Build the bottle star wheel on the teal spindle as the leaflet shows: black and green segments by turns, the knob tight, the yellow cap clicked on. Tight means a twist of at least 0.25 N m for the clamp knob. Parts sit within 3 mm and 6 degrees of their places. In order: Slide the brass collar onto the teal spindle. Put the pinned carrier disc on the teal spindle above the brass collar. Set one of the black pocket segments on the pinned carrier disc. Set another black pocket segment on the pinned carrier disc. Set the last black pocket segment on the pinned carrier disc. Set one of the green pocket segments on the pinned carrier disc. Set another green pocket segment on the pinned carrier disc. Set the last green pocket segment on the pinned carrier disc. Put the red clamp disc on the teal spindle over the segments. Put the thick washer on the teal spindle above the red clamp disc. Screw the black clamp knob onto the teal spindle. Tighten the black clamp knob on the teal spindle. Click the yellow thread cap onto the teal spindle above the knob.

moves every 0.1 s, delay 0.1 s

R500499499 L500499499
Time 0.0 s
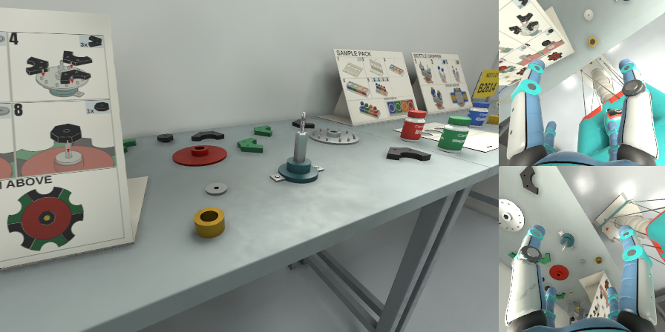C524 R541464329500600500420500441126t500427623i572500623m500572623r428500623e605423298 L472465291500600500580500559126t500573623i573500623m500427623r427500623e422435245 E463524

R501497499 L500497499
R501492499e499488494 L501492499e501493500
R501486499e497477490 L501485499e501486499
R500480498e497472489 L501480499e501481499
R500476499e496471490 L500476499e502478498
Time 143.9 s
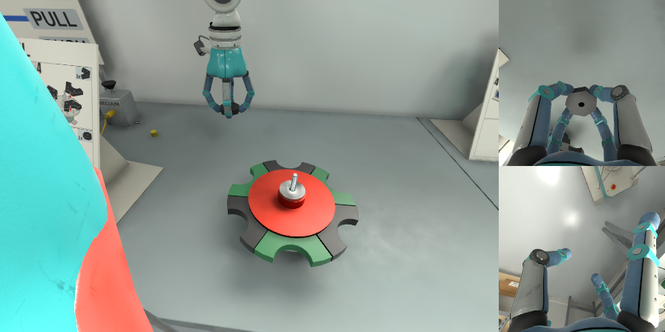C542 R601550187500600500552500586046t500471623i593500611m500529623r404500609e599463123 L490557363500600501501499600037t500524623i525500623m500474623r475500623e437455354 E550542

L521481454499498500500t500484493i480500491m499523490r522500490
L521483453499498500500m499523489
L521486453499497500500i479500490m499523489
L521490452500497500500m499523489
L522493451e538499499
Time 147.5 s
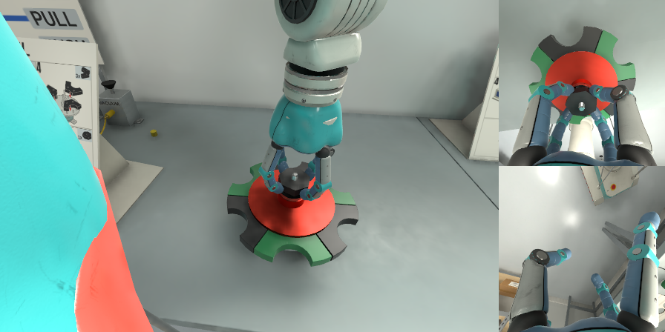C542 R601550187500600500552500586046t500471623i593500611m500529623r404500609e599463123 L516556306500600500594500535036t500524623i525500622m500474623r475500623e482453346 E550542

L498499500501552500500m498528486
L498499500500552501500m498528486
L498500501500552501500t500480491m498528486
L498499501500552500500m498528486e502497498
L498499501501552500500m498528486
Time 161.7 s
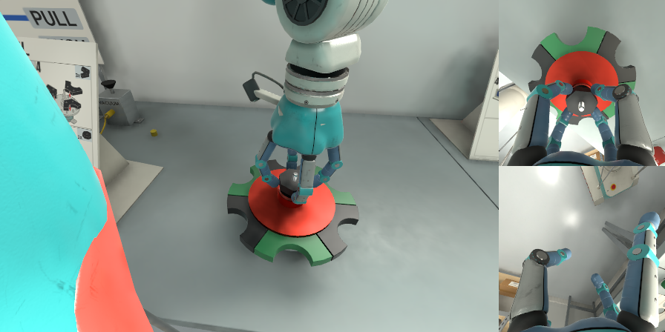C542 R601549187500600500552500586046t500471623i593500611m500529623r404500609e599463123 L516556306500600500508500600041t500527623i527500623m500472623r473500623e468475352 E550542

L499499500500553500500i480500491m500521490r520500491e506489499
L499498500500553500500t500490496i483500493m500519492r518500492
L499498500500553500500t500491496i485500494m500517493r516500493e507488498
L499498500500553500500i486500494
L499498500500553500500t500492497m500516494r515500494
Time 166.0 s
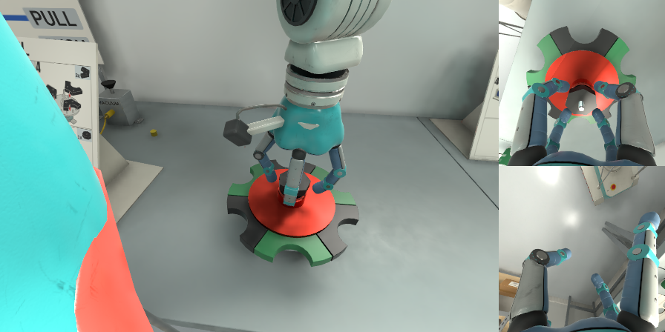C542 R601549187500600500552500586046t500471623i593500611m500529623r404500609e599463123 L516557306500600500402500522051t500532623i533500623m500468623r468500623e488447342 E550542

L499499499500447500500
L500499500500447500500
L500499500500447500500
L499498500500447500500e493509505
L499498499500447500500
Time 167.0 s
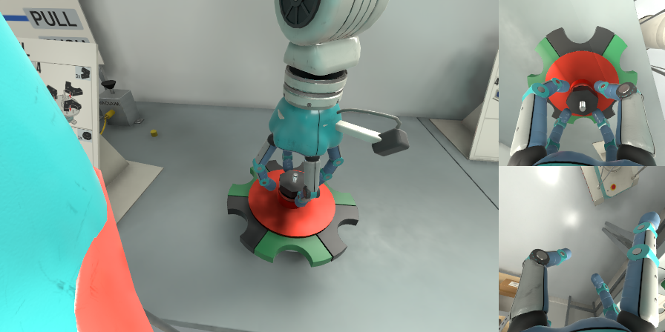C542 R601550187500600500552500586046t500471623i593500611m500529623r404500609e599463123 L516557306500600500521500402052t500533623i533500623m500468623r468500623e478459349 E550542

L499499499501447500500
L500499500500447500500
L500499500500447499500
L499499500500447499500e494509502
L499499499500447500500
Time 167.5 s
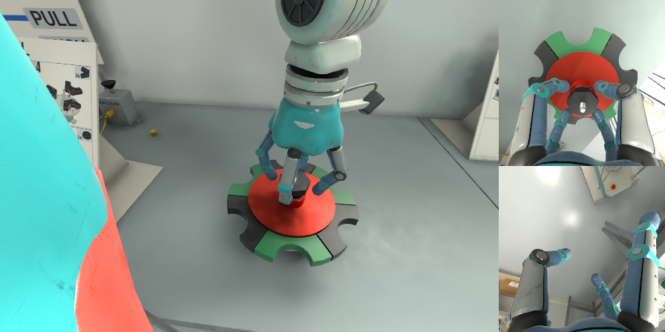C542 R601549187500600500552500586046t500471623i593500611m500529623r404500609e599463123 L516557306500600500594500465052t500533623i533500623m500468623r468500623e474465351 E550542

L500499499500447500500
L500499500500447500500
L499499500500447500500e495509501
L499499499501447500500
L500499499501447500500
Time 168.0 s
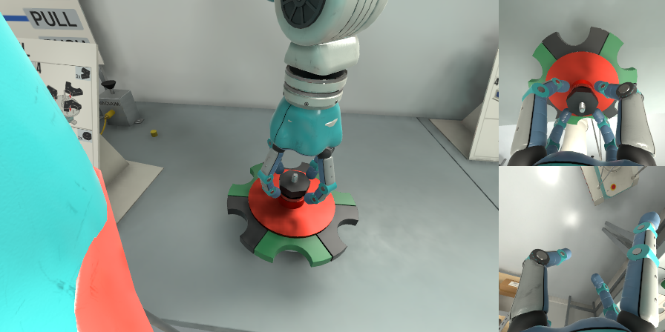C542 R601550187500600500552500586046t500471623i593500611m500529623r404500609e599464123 L516557306500600500580500560052t500533623i533500623m500468623r468500623e471470352 E550542

L500499499500447499500t500496500i497500500m500504500r503500500e494511501
L499499500500447499500t500495500i496500500m500505500r504500500
L499499500500451500500i496500500m500505500r504500500
L499499500500471500500t500495500i496500500m500505500r504500500
L500499500500495500500t500497500i496500500r504500500
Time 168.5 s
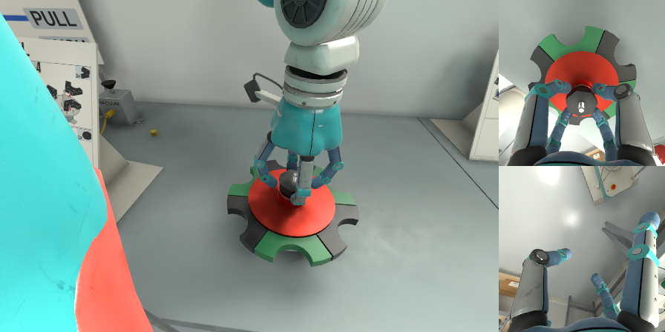C542 R601549187500600500552500586046t500471623i593500611m500529623r404500609e599463123 L516557306500600500504500600043t500528623i530500623m500472623r471500623e467476352 E550542

L500498500500521500500t500498499i497500499m500504498r503500499e505493499
L500499499500541500500t500493497i490500496m500513495r511500496
L499499499500550500500t500488495i482500493m500521491r518500493
L499498500500552500500t500488495i482500493r517500493e507490498
L499498500500553500500
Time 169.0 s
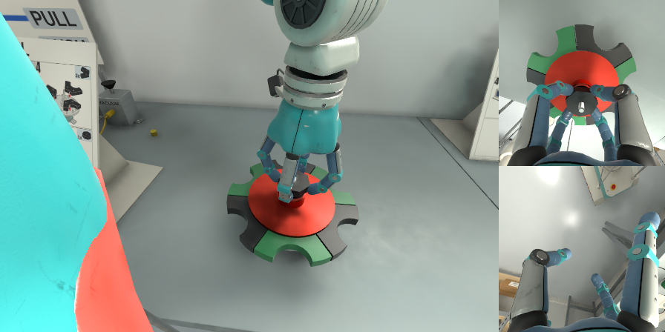C542 R601549187500600500552500586046t500471623i593500611m500529623r404500609e599463123 L516557306500600500554500584037t500525622i526500622m500474623r475500622e469474352 E550542

L499498500500553500500i484500493e507488498
L499498500500553500500i484500494r515500494
L499498500500553500500t500490496i485500494m500518493
L499498500500553500500e508489498
L499498500500553500500
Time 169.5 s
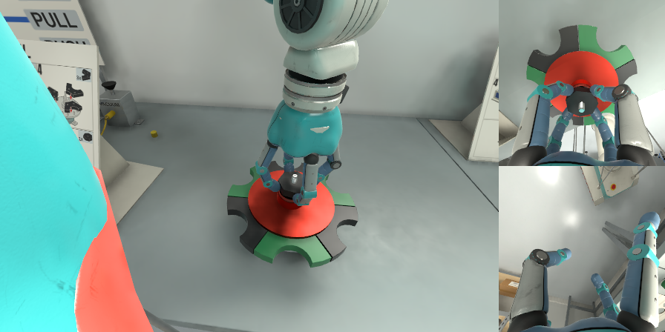C542 R601550187500600500552500586046t500471623i593500611m500529623r404500609e599464123 L516558306500600500600500500037t500525622i525500622m500474623r475500622e472469352 E550542

L499498501500553500500
L499498501500553500500e508488496
L500498501501553500500
L500498501501553500500
L500498501500553500500
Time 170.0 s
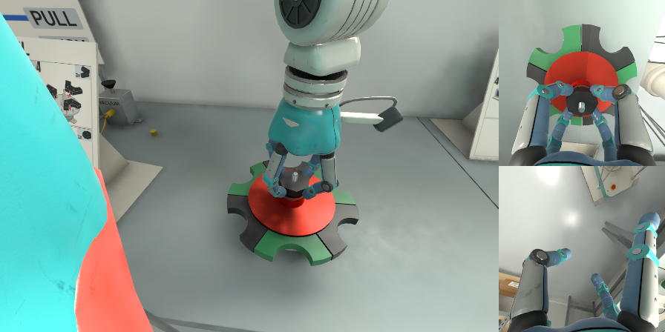C542 R601549187500600500552500586046t500471623i593500611m500529623r404500609e599463123 L516557306500600500554500416037t500525622i525500622m500474623r475500622e476461350 E550542

L500498501500553500500e507489496
L500498501500553500500
L500498501500553500500
L500498501500553500500e509488494
L500498501501553500500
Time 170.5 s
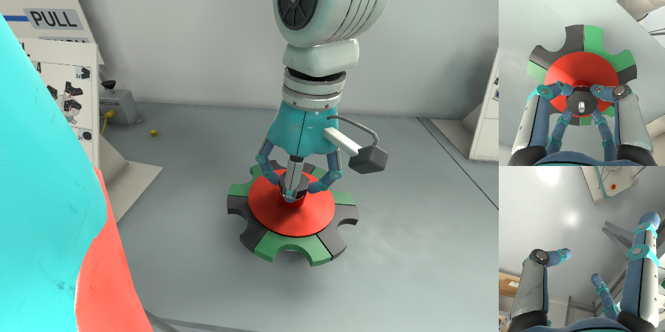C542 R601550187500600500552500586046t500471623i593500611m500529623r404500609e599463123 L516557306500600500458500409037t500525622i526500622m500474623r475500622e480457348 E550542

L501498501501553500500
L501498501500554500500i485500494m500517493r514500494e509489493
L501498501500553500500
L501498500500553500500
L501498500501553500500m501517493e512488490
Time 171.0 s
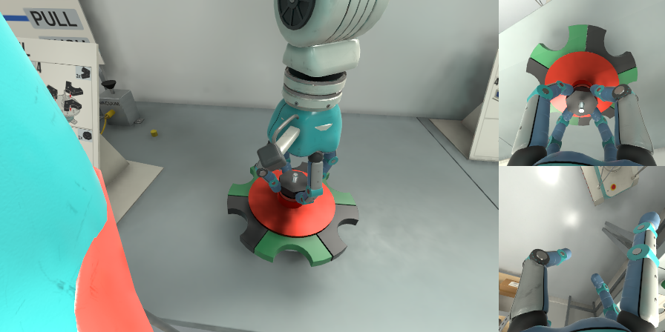C542 R601550187500600500552500586046t500471623i593500611m500529623r404500609e599463123 L516557306500600500401500486037t500525622i526500622m500474623r475500622e485451344 E550542

L501498500501553500500
L501498500500553500500
L501498500500549500500
L501498500500531500500
L500498500500512500500
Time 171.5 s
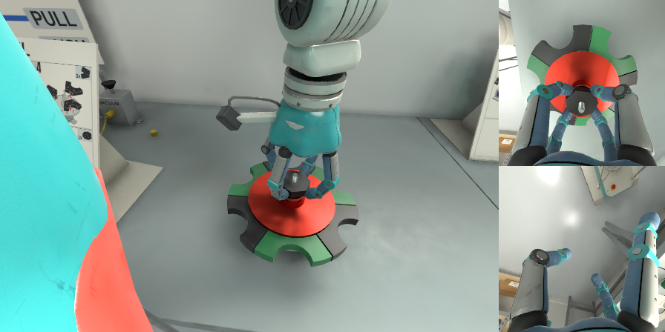C542 R601549187500600500552500586046t500471623i593500611m500529623r404500609e599463123 L516557306500600500430500572037t500525622i526500622m500474623r475500622e490445340 E550542

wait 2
Lt500492497i488500496m501513495r511500496
Lt500497499i496500499m500505499r504500499
Lt500501500i501500500m500499500r499500500
Lt500502500i502500500m500498500r498500500
Lt500503500i503500500m500497500r497500500
Lt500503500i503500500m500497500r496500500
Lr497500500
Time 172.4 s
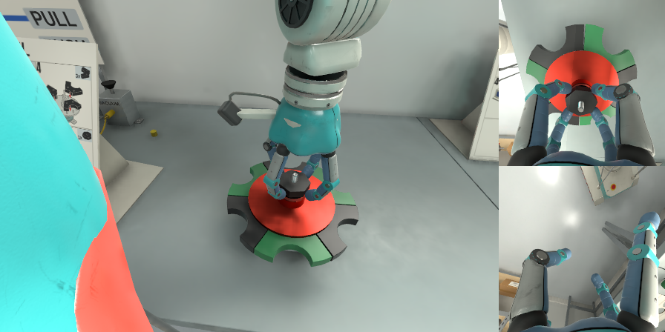C542 R601550187500600500552500586046t500471623i593500611m500529623r404500609e599463123 L516557306500600500434500575043t500528622i529500623m500471623r472500622e491444339 E550542

Lt500502500m500497500r498500500
Lt500502500i501500500r498500500
Lt500502501i502500501r498500501
L500499499500496500500t500502501m500499500r498500501
L500499499500478500500e499503502
L499498500500458500500t500501500
L499498500500449500500
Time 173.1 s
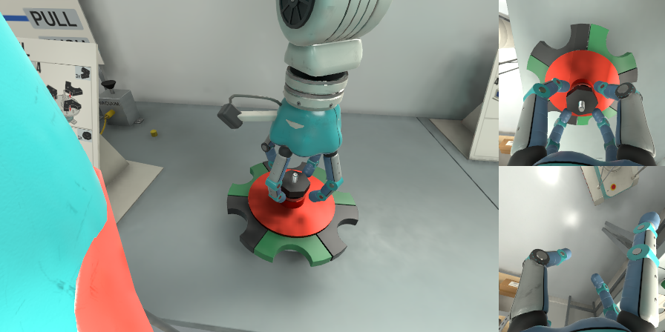C542 R601550187500600500552500586046t500471623i593500611m500529623r404500609e599463123 L516557306500600500424500565051t500532623i532500623m500468623r468500623e490445339 E550542

L499499500500447500500
L500499500501447500500
L500499500501447499500e492510507
L499499500500447499500
L499499499500447500500
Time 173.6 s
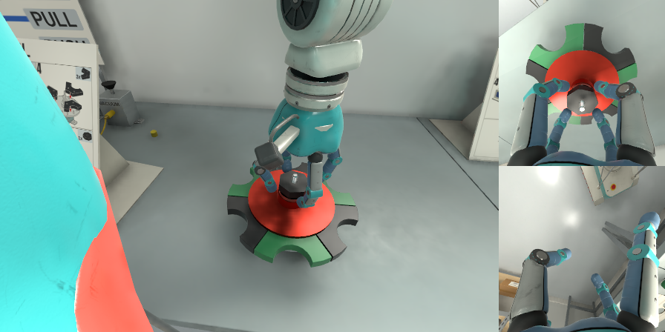C542 R601550187500600500552500586046t500471623i593500611m500529623r404500609e599464123 L516557306500600501404500472052t500533623i532500624m500468623r468500623e485451344 E550542

L499499499500447500500e492511506
L499499499500447499500
L499499499500447499500
L499499500500447500500e492509505
L500499500500447500500
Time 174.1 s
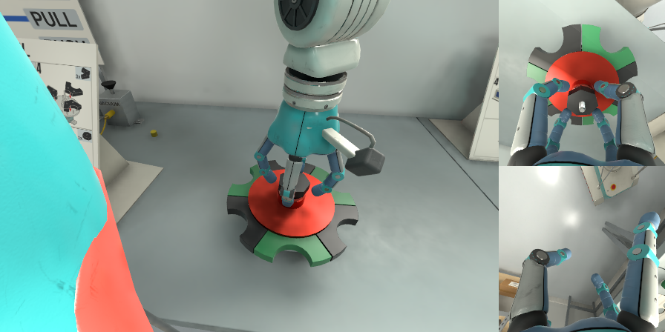C542 R601550187500600500552500586046t500471623i593500611m500529623r404500609e599463123 L516557306500600500472500404052t500533623i532500624m500468623r468500623e480457348 E550542

L500499500500447500500
L499499500500447499500e492511504
L499499499500447499500
L500499499500447500500
L500499499500447500500e495510502
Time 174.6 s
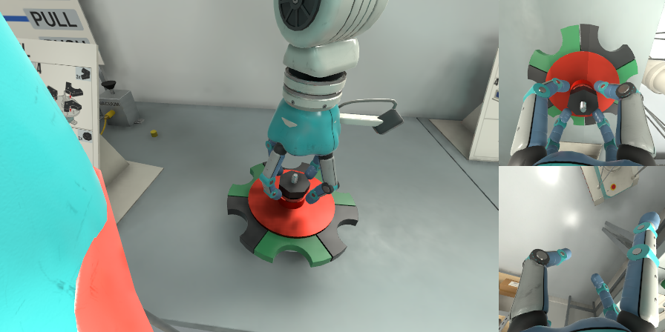C542 R601550187500600500552500586046t500471623i593500611m500529623r404500609e599463123 L516558306500600500566500425052t500533623i532500624m500468623r468500623e476463350 E550542

L499498500501447500500
L499498500501448500500
L499499499500448500500e494510502
L499499499500447499500
L500499500500447499500
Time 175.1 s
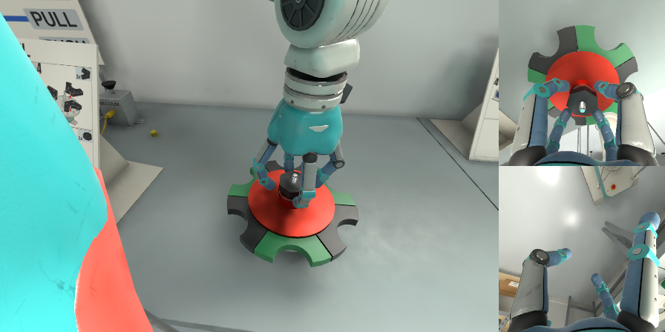C542 R601550187500600500552500586046t500471623i593500611m500529623r404500609e599464123 L516558306500600500599500515052t500533623i532500624m500468623r468500623e472469352 E550542

L500499500500447500500e495510501
L500499500500447500500
L499499499500447500500t500496500i495500500m500504500r504500500
L499499499500447500500t500489500i494500500m500511500r511500500e494510501
L499499500501451500500i494500500m500507500r505500500
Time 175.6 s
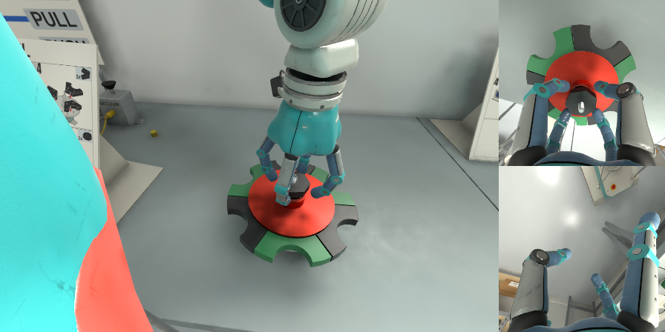C542 R601550187500600500552500586046t500471623i593500611m500529623r404500609e599464123 L516557306500600500541500591050t500532623i532500624m500468623r468500623e468475352 E550542

L500499500501471500500t500495500i494500500m500506500r506500500
L500499500500494500500m500503499r502500499
L500499500500520500500t500489495i485500494m500517493r516500493
L500499500500541500500t500480491i475500487m500527487r527500487e505491500
L500499500500550500500t500484493i479500490m500523490r522500490
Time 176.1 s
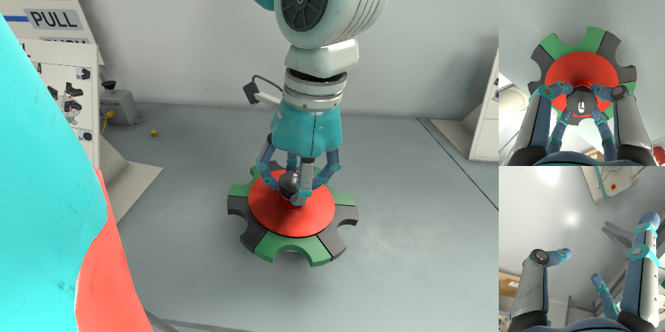C542 R601550187500600500552500586046t500471623i593500611m500529623r404500609e599464123 L516557306500600500509500600039t500525624i526500624m500473624r474500623e468477352 E550542

L499498499500552500500m500523490e505488500
L499498499500552500500t500486494i482500492m500521491r519500492
L499498500500553500500
L499498500500553501500i483500492m500520491e508488498
L499498500500553501500i482500492m500521491r520500492
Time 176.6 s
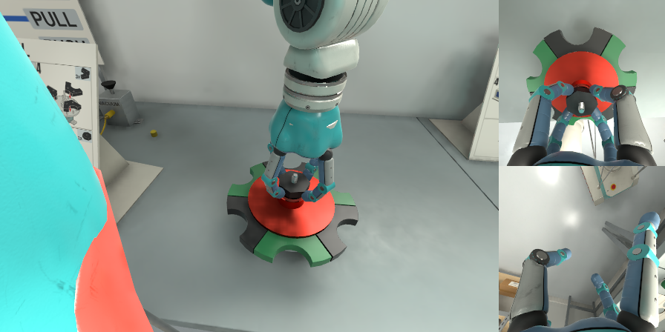C542 R601550187500600500552500586046t500471623i593500611m500529623r404500609e599463123 L516558306501600500587499549037t500524623i525500623m500474623r475500623e470471352 E550542

L499498500500552500500t500484493i479500490m500523489r522500490
L499498500500552500500t500482492i477500489m500526488r525500489e506489498
L499498500500553500500t500482491i476500488m500527487r526500487
L499498500500553500500e507488497
L499498501500553500500m499526487
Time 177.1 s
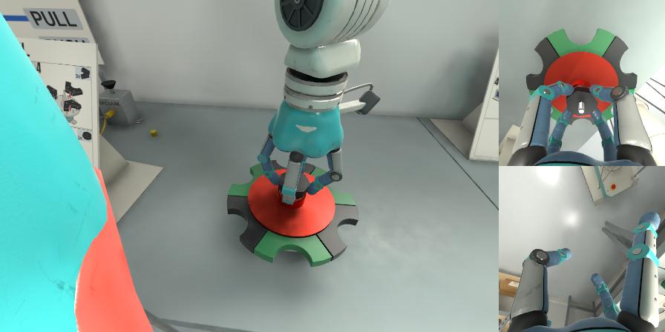C542 R601550187500600500552500586046t500471623i593500611m500529623r404500609e599463123 L516558306500600500588500453037t500524623i525500623m500474623r475500623e474465351 E550542

L499498501500553500500
L499498501501552500500e508488496
L500498501501553500500
L500498501501553501500t500481491i475500487m499527487r526500487
L500498501500552500500m499527486e508488495
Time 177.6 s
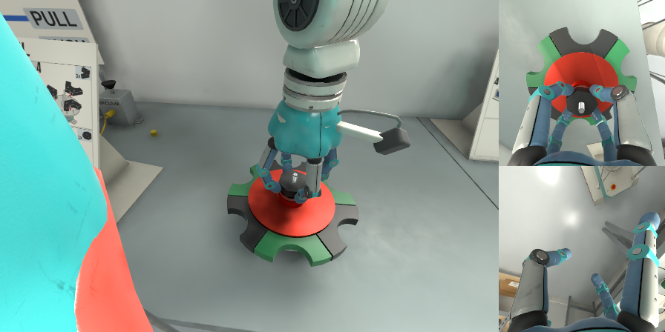C542 R601550187500600500552500586046t500471623i593500611m500529623r404500609e599463123 L516558305500600500509500400037t500524623i525500623m500474623r475500623e478459349 E550542

L500498501500553500500m499527486r527500487
L500498501500552500500m499527486
L500498501500546500500m499527486
L501498501501540500500e509489494
L501498501501538500500
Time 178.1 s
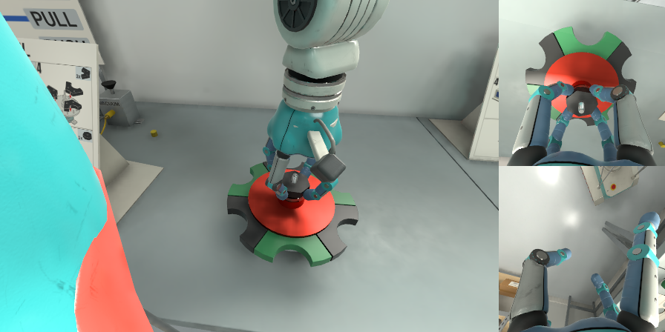C542 R601550187500600500552500586046t500471623i593500611m500529623r404500609e599463123 L515558306500600500424500435037t500524623i525500623m500474623r475500623e482454346 E550542

L501498501500537500500
L501498501500537500500
L501498501500537500500
L501497501500537500500e508490493
L501497501500535499500
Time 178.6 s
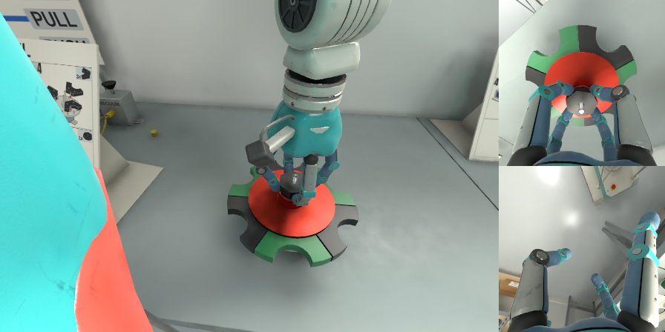C542 R601550187500600500552500586046t500471623i593500611m500529623r404500609e599464123 L515558306500600500400500497037t500524623i525500623m500474623r475500623e486450344 E550542

L501498500501523499500
hold
L501497500500503500500
hold
hold
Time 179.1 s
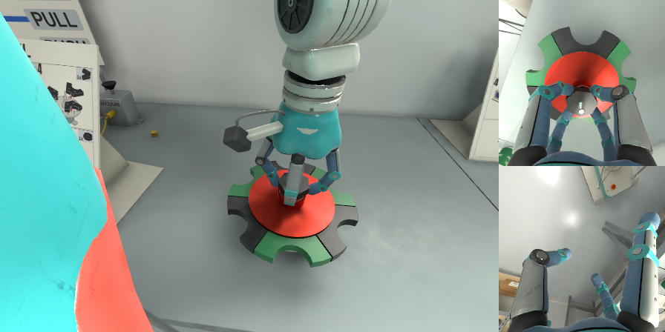C542 R601550187500600500552500586046t500471623i593500611m500529623r404500609e599464123 L515558306500600500404500529037t500524623i525500623m500474623r475500623e488448342 E550542

Lt500485494i480500491m499521491r520500491
Lt500495498i493500498m500508498r507500498
Lt500501500i501500500m500499500r499500500
Lt500502500i502500500m500498500r498500500
Lt500503500i503500500m500497500r497500500
Lt500503500i503500500m500496500r496500500
L500499500t500508500i507500500m500493500r493500500
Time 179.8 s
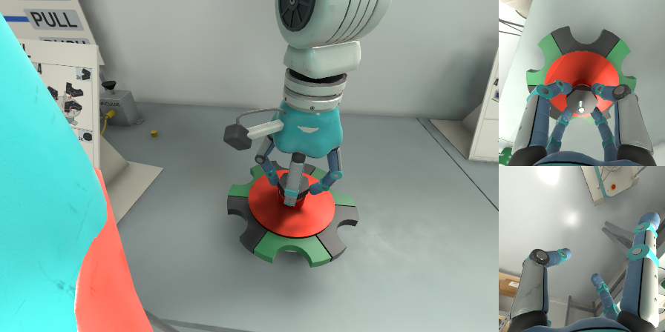C542 R601550187500600500552500586046t500471623i593500611m500529623r404500609e599464123 L516558306500600500405500530043t500528624i529500624m500472624r473500623e488448342 E550542

Li505500500
Lt500504500
hold
hold
hold
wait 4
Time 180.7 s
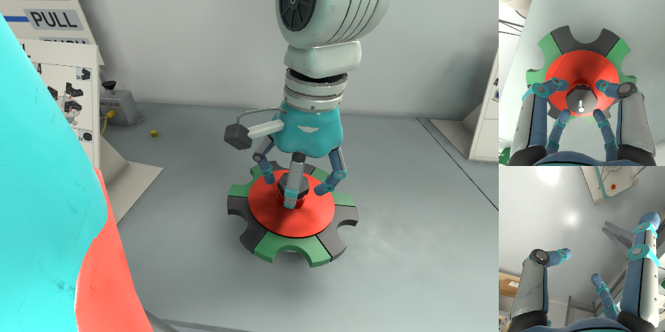C542 R601550187500600500552500586046t500471623i593500611m500529623r404500609e599464123 L516558306500600500405500531057t500535624i534500624m500465624r466500623e488448342 E550542

L499497500
L499489499
L499480500500499500500t500494500i495500500m500505500r505500500
L494475505500496500500t500487500i487500500m500513500r513500500
L486477511500492500500t500487500m500513500e472485509
L478489518500487500500t500495498i493500498m500507498r506500498e463499516
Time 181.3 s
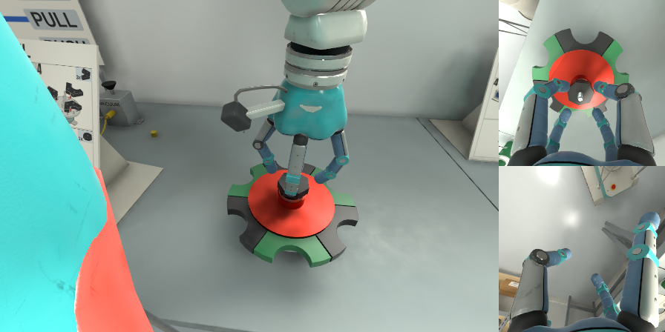C542 R601550187500600500552500586046t500471623i593500611m500529623r404500609e599464123 L515551307500600500404500528047t500529624i530500624m500469624r470500624e484442342 E550542

L473502523500484500500t500487494i481500492m500518492r518500492e458513520
L470509525500482500500t500496498i495500498m500505498r505500498e455518520
L470510525500482500500t500491497i489500496m500511496r511500496e454518516
L470509525500482500500t500490496i486500493m500514493r514500493e454517511
L471509524500482500500t500505503i506500503m500494503r494500503e453516508
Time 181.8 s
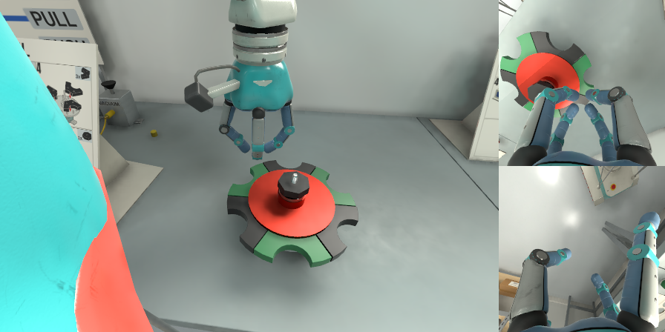C542 R601550187500600500552500586046t500471623i593500611m500529623r404500609e599463123 L501551319500600500400500499018t500516620i514500620m500485620r485500620e461446352 E550542

L471509525501482500500m500490505e456514504
L470509526501482500500r488500506e460509500
L470508525500481500500e463506497
L471509525500482500500m500498501e461507496
L471509525500482500500
